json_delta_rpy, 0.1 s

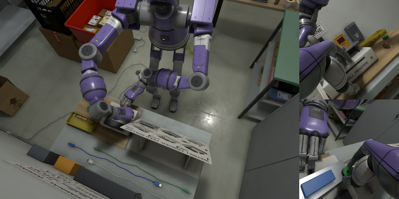R 551 -110 109, 0 -2 -100, -39 92 -1, 11, tips 14 29 124, 16 65 125, 6 44 71, -10 41 63. L 447 -152 52, 45 -26 -85, -73 43 -53, 60, tips 15 -10 124, 24 -85 125, 6 -84 125, -10 -40 66. Base. Camera 887 151 1086, -43 -15 -89, -22 97 -6

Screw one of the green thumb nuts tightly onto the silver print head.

{"right": {"rotation": {"roll": 0.0, "pitch": -0.2, "yaw": -11.0}, "grip": 0.00}, "left": {"grip": 0.61}}
